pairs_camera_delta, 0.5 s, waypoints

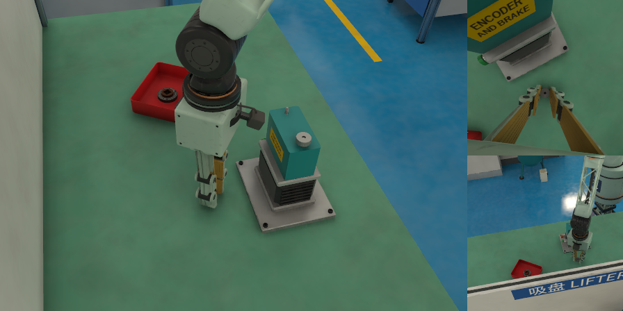R -42 67 904, -4 69 73, -34 67 -66, 26. Base. Camera 732, 3 -68 -73

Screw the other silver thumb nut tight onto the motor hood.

position x=+0 y=-9 z=-10 rotation rx=+0.1 ry=-1.0 rz=-1.1 grip=-7 | base forward=+0 left=+0 turn_left=+0.0
